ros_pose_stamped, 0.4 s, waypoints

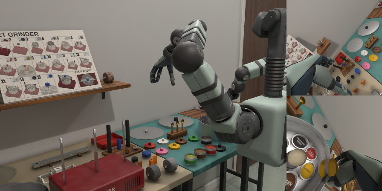R 457 -323 123, 2 -26 -97, 98 -18 7, 32, tips 12 9 105, 12 70 105, 5 38 53, -8 36 47. L 401 210 370, 0 0 -100, -100 0 0, 81, tips 13 10 103, 18 -89 104, 3 -89 105, -11 -90 102. Base. Camera -404 984 573, 75 -62 -23, -64 -77 -2
right_pose: {position: {x: 0.4569, y: -0.3231, z: 0.1229}, orientation: {x: 0.765, y: 0.631, z: -0.076, w: 0.108}}
right_gripper: {position: 0.0318}
right_thumb: {thumb_x: 0.0120, thumb_y: 0.0094, thumb_z: 0.1046}
right_index: {index_x: 0.0124, index_y: 0.0698, index_z: 0.1052}
right_middle: {middle_x: 0.0054, middle_y: 0.0378, middle_z: 0.0528}
right_ring: {ring_x: -0.0084, ring_y: 0.0357, ring_z: 0.0471}
left_pose: {position: {x: 0.4012, y: 0.2104, z: 0.3695}, orientation: {x: 0.707, y: -0.707, z: -0.001, w: 0.000}}
left_gripper: {position: 0.0806}
left_thumb: {thumb_x: 0.0126, thumb_y: 0.0103, thumb_z: 0.1033}
left_index: {index_x: 0.0177, index_y: -0.0890, index_z: 0.1043}
left_middle: {middle_x: 0.0033, middle_y: -0.0895, middle_z: 0.1053}
left_ring: {ring_x: -0.0106, ring_y: -0.0901, ring_z: 0.1021}
base: {forward: 0.0000, left: 0.0000, turn_left: 0.000}

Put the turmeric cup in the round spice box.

right_pose: {position: {x: 0.4579, y: -0.3243, z: 0.0974}, orientation: {x: 0.765, y: 0.631, z: -0.076, w: 0.108}}
right_gripper: {position: 0.0163}
right_thumb: {thumb_x: 0.0127, thumb_y: 0.0264, thumb_z: 0.1026}
right_index: {index_x: 0.0138, index_y: 0.0530, index_z: 0.1032}
right_middle: {middle_x: 0.0054, middle_y: 0.0373, middle_z: 0.0534}
right_ring: {ring_x: -0.0083, ring_y: 0.0352, ring_z: 0.0474}
left_pose: {position: {x: 0.4011, y: 0.2105, z: 0.3695}, orientation: {x: 0.707, y: -0.707, z: -0.001, w: 0.000}}
